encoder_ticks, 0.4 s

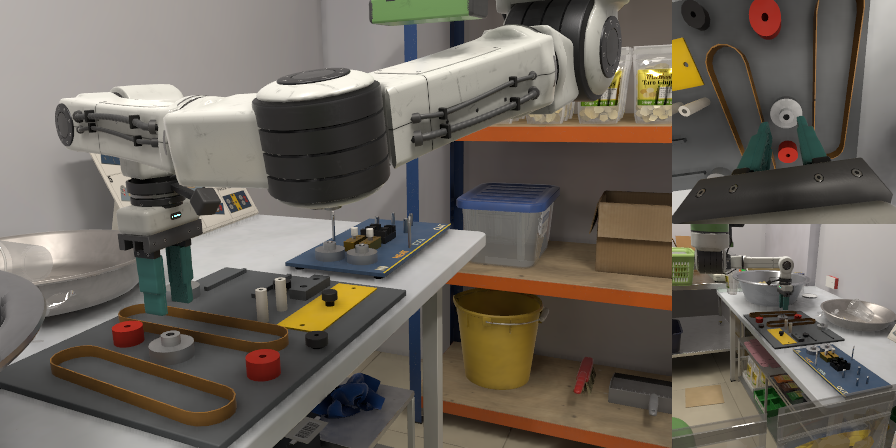R joints -77 80 89 96 -80 -92 -19, 751 218 86, 0 0 -100, -1 100 0, 36. Torso joints 315. Base. Camera 206 779 348, 46 -86 -23, -88 -47 -4
1169,2958,3057,3140,1135,997,1832,36,315,0,0,2048

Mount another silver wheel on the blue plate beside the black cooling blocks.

1167,2955,3060,3136,1141,1000,1837,36,317,0,0,2048
